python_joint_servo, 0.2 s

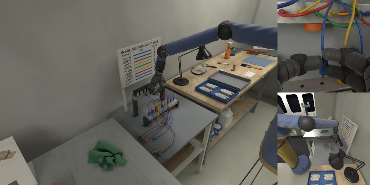R joints 90 27 -109 73 -62 9 57, 933 -159 189, 6 18 -98, 14 97 19, 1, tips 0 -13 159, 15 7 161, -15 13 160. Torso joints 936. Base. Camera 176 684 941, 63 -55 -54, -69 -72 -7
arm.servo_j([1.564, 0.466, -1.903, 1.275, -1.079, 0.156, 0.994])
arm.gripper.move(0.001)
arm.move_thumb(0.000, -0.013, 0.159)
arm.move_index(0.015, 0.007, 0.161)
arm.move_middle(-0.015, 0.013, 0.160)
torso.move(0.936)
base.move(0.000, 0.000, 0.000)

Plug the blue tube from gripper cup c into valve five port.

arm.servo_j([1.567, 0.460, -1.909, 1.257, -1.080, 0.173, 0.959])
arm.move_thumb(0.000, 0.000, 0.150)
arm.move_index(0.015, -0.004, 0.154)
arm.move_middle(-0.015, 0.003, 0.155)
